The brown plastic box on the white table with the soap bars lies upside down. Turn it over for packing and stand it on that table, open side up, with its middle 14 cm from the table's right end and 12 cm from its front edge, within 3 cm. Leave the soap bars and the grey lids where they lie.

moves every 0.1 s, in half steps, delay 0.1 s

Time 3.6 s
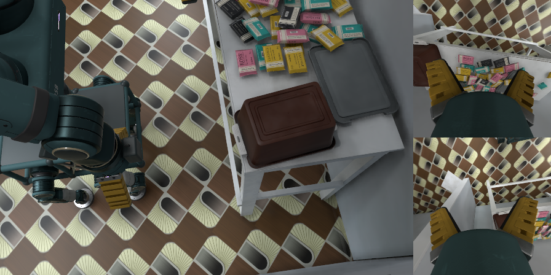C568 R447643292500600500487500599087e388533295 L475640400500600500487500599087e412544429

hold
R500504500 L500504500
R500516500e500516500 L500516500e500516500
R500532500e498534501 L500532500e500534500
R500548500e500546500 L500548500e500546500
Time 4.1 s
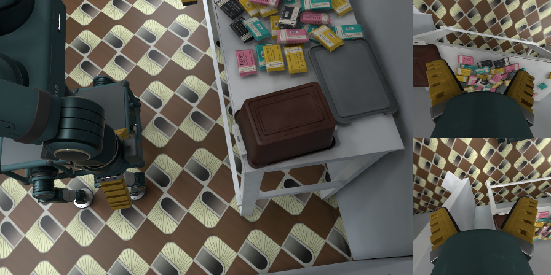C568 R447645292500600500487500599087e388534295 L475642400500600500487500599087e412545429

R502554499e508548497 L500554500e504548499
R500552500e506546498 L500552500e504546499
R500546500e502544499 L500546500e502544499
R500542500e500542500 L500542500e500542500
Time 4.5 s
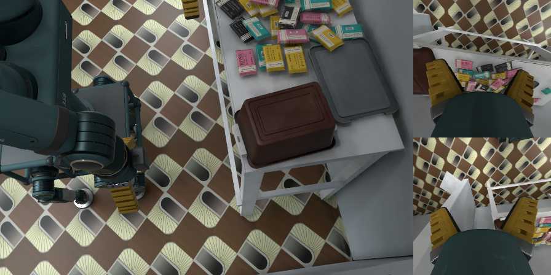C568 R447656292500600500487500599087e389544295 L476653400500600500487500599087e412555429

R500540500e498540501 L500540500e500540500
R500542500e498542501 L500542500e500542500
R500540500e498542501 L500540500e498542501
R500536500e494540502 L500536500e496540501
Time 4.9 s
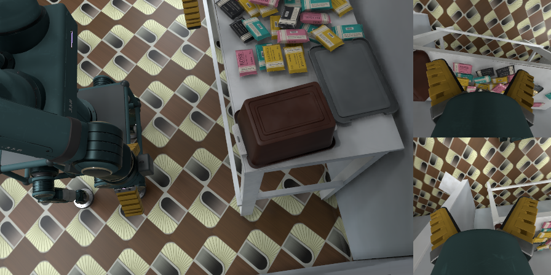C568 R447665292500600500487500599087e389553295 L475662400500600500487500599087e412564429

R500526500e491534503 L500526500e494534502
hold
hold
hold
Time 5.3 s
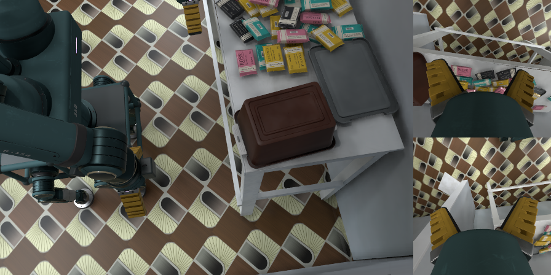C568 R447669292500600500487500599087e388560295 L475666400500600500487500599087e411570429

hold
hold
R528498516501500491491
R561496532504498480479
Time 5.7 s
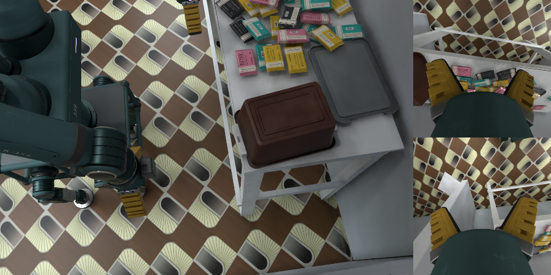C568 R447669292500600500487500599087e388559295 L475666400500600500487500599087e412570429

R586496543504496473500
R594496549505496471467
R595496551506496468500
R597496552506496467460
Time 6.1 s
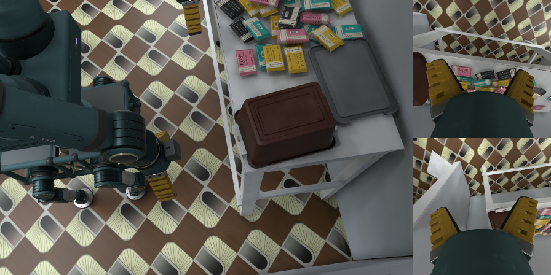C568 R465668301519598504485499599087e394561296 L475666400500600500487500599087e412570429

R599498552506498468460
R602498553506498468460
R597502550505496469469
R597502552506496467500
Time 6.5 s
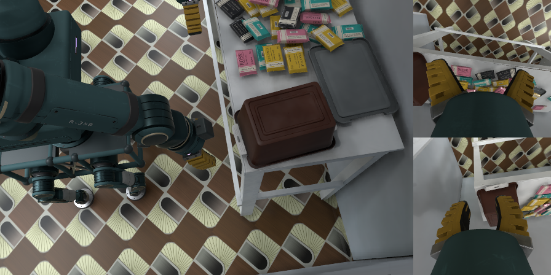C568 R485667312540591508483499598041e404564298 L475666400500600500487500599087e412570429

R597504550506496467500
R596504548506498467500
R592506548505498469500
R584506544503498472500
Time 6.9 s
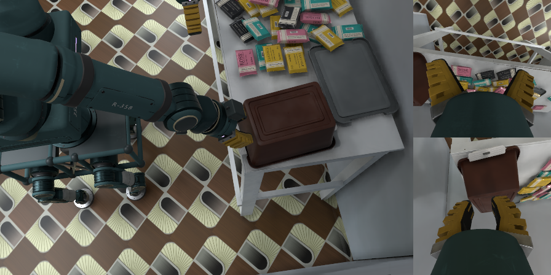C568 R505668323559580513480499598035e416569305 L475666400500600500487500599087e412570429

R573506537503498476500
R563504530503498478500
R537504517
R515502508
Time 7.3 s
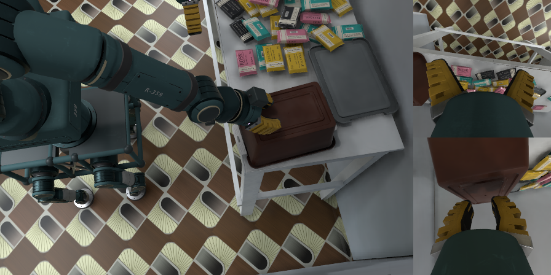C568 R519670330571569516479500598035e426574315 L475666400500600500487500599087e412570429

R500500500499500498500
hold
hold
R527502506
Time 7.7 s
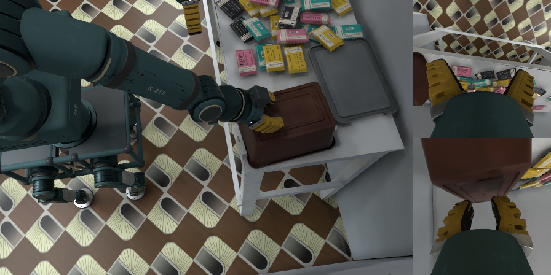C568 R520670330571568516478500598035e428575317 L475666400500600500487500599087e412570429

R551504513
R562508515500498500500
R556510515
R546512510
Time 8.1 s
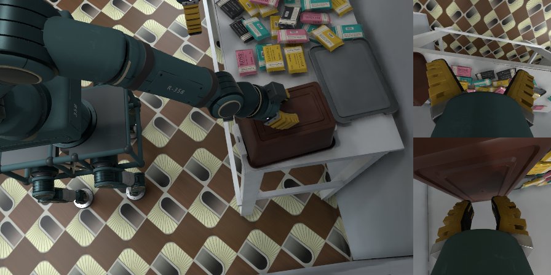C568 R530671333571568516478500597035e432580316 L475666400500600500487500599087e412570429

R535516510
R519520506
R504522501500498500500
R491514499502496499500
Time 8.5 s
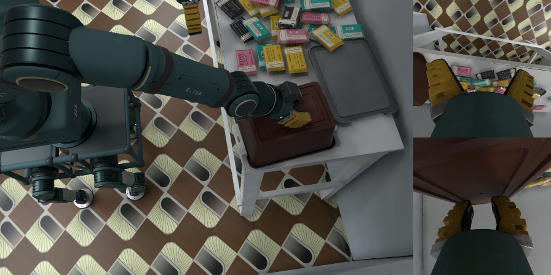C568 R536674335571568516477500597035e437586316 L475666400500600500487500599087e412570429

R480512498500492500500
R466512499499486503500
R455512498499480503500
R451512497501478502500
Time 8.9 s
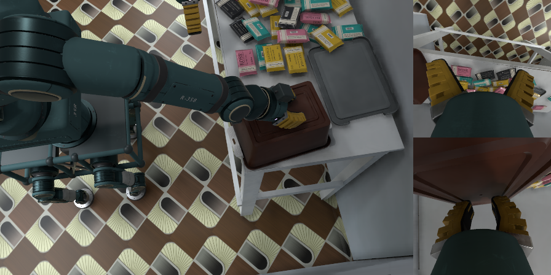C568 R531674335570568522470500596035e436585312 L475666400500600500487500599087e412570429

R449512498501476502500
R449512500499476503500
R449512498499478503500
R460512500501482502500
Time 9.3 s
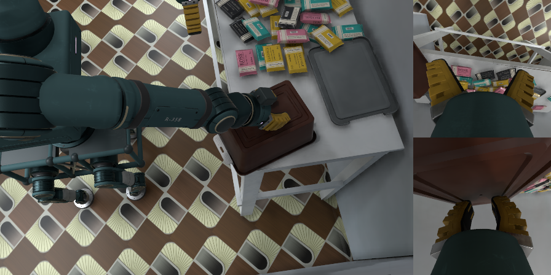C568 R522674335566567532456500590035e431585299 L475666400500600500487500599087e412570429

R470510499501486502500
R483510499
hold
hold
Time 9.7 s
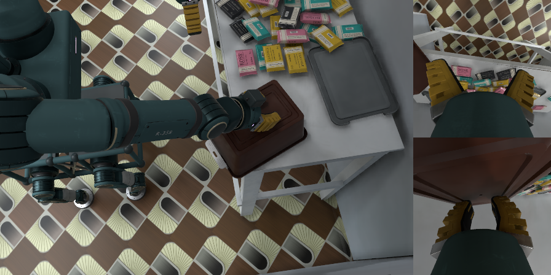C568 R517674334564567538449500586034e427587290 L475666400500600500487500599087e412570429

hold
R491492499504498494508
R480474498511498484500e479478499
R458462495519498475500e465462501
R432466493522498472500e458462495
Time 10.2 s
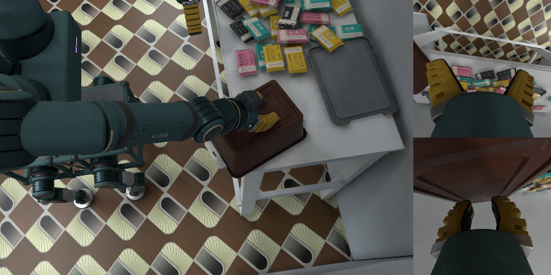C568 R515672334567562540449500586035e425585289 L476666400500600500487500599087e412570429

R409484486524500469500e458474482
R398504483524502469500
R396526484522502472500
R396542486522502472500
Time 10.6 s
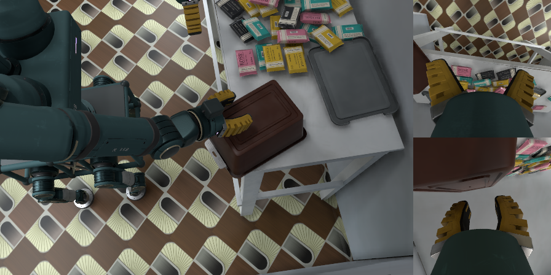C568 R498668332578540549448497585045e417579287 L475666400500600500487500599087e412570429

R403560488522502472500
R413572491524504471500
R427586497526508470500
R445594499525510468500
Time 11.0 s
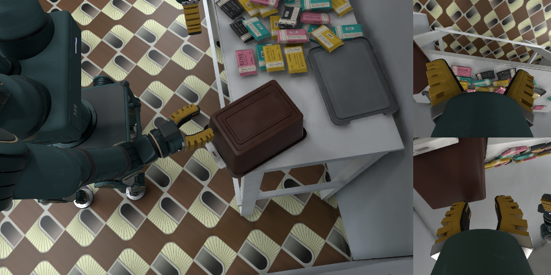C568 R478679329584516551449493586045e422593276 L475666400500600500487500599087e412570429

R467600502525510468500
R487596506525512468500
R509586514524514469500
R527576517522514472500
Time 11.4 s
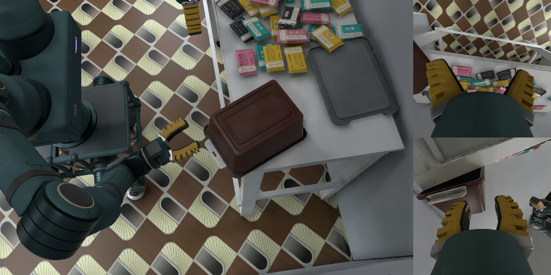C568 R470699329589487545454488588045e431631267 L475666400500600500487500599087e412570429

R544560519522516472500
R554538522522516472500e498618526
R555514526520516472500e487600519
R549498522517514475500e486578515
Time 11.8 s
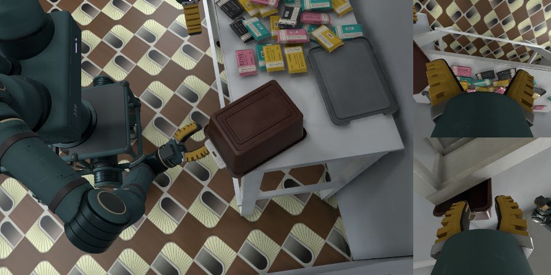C568 R478711333587462531460483590045e433659272 L475666400500600500487500599087e412570429

R532492513510508486500e493542511
hold
hold
hold
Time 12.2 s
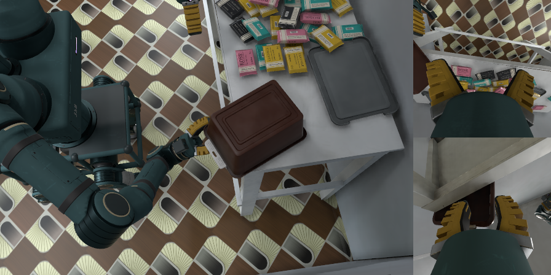C568 R485711337584450522464479591045e431670274 L475666400500600500487500599087e412570429

R511482507503500495500
R520466515506502487500
R523458520508502485500e503508508
R523460520508502487500e495518504
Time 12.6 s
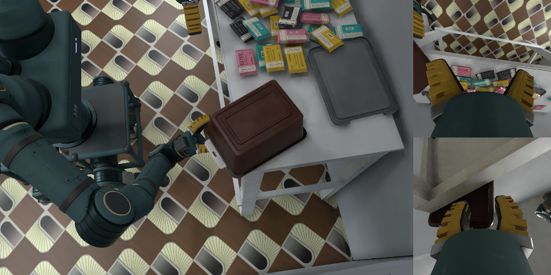C568 R487707338582446520464479591045e432669275 L475666400500600500487500599087e412570429

R519466513506502487500e497512503
R514474510505502490500e502506506
R508484506
R503494503
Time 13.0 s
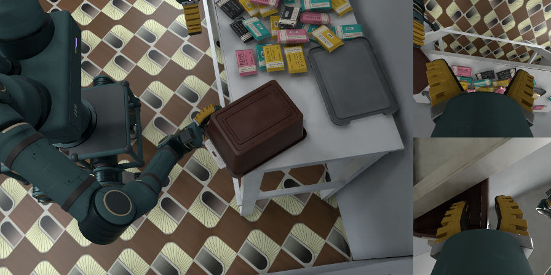C568 R491700341577439516463478590045e432672276 L475666400500600500487500599087e412570429

hold
R500500500500500500460
R500500500500500500460
R500500500500500500460
hold
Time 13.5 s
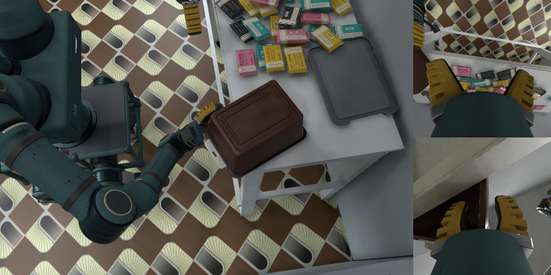C568 R492700341577438516463478590045e432672276 L475666400500600500487500599087e412570429

R500500500500500500460
hold
hold
hold
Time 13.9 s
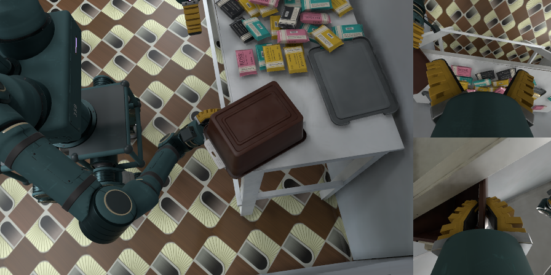C568 R492700341577438516463478590002e432672276 L475666400500600500487500599087e412570429

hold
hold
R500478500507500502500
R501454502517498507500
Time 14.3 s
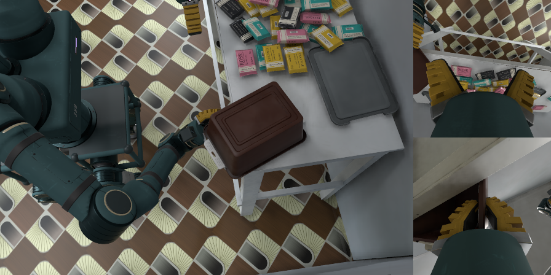C568 R492700341577438516463477590002e432672276 L475666400500600500487500599087e412570429

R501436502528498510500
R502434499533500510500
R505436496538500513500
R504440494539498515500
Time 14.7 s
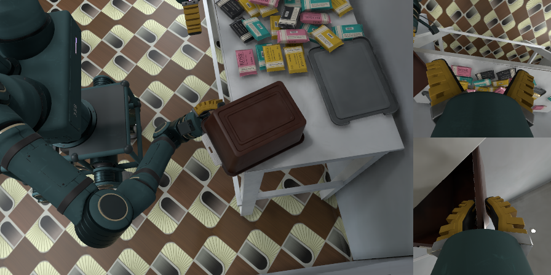C568 R492689341581441506465460584018e431668273 L475666400500600500487500599087e412570429

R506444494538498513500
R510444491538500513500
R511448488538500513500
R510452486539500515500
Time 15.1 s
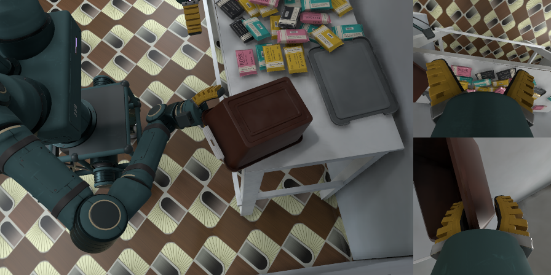C568 R493676340586450491469435569047e429666271 L475666400500600500487500599087e412570429

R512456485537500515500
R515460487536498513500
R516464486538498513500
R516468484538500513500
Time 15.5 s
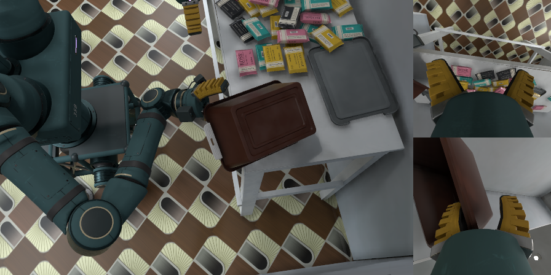C568 R496667337591463480477416549046e428665268 L475666400500600500487500599087e412570429

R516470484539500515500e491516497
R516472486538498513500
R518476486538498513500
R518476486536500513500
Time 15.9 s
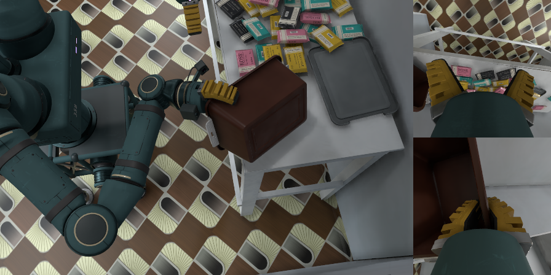C568 R500661334594479473486404523001e426668268 L475666400500600500487500599087e412570429

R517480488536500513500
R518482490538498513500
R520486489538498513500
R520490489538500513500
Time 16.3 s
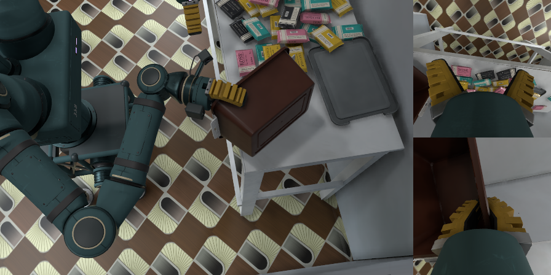C568 R503657331595497470496400496001e426670268 L475666400500600500487500599087e412570429

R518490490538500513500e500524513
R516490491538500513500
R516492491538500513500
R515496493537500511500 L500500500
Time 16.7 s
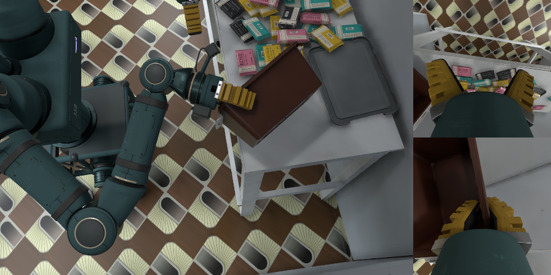C568 R507655329595515472506405469001e426674271 L475666400500600500487500599087e412570429

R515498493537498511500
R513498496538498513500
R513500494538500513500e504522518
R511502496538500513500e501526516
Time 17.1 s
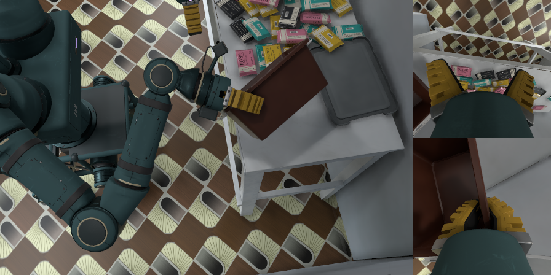C568 R510654328593530479514417446001e426677273 L475666400500600500487500599087e412570429

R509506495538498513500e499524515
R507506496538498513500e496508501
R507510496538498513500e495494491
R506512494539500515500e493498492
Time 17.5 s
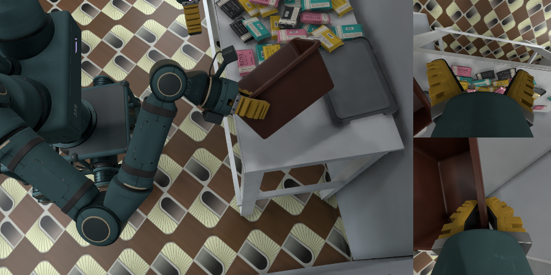C568 R512655327589544490522437426001e426681276 L475666400500600500487500599087e412570429

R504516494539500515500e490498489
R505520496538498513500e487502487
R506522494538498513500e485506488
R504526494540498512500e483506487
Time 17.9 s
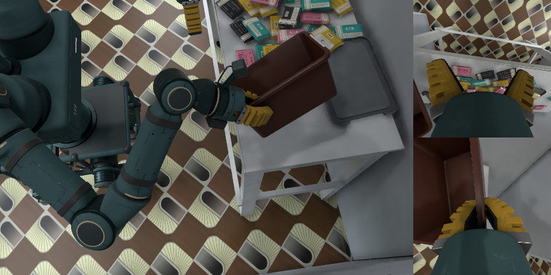C568 R514659326584554503528462412001e425680273 L475666400500600500487500599087e412570429

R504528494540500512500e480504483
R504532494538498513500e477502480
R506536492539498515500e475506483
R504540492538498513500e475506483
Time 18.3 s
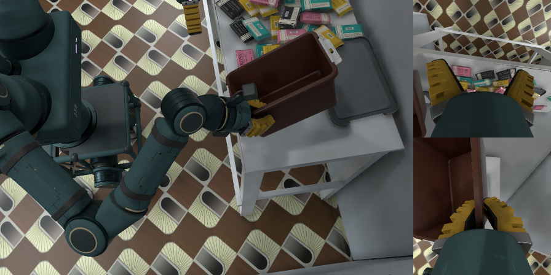C568 R515665325579558520531490405001e421681270 L475666400500600500487500599087e412570429

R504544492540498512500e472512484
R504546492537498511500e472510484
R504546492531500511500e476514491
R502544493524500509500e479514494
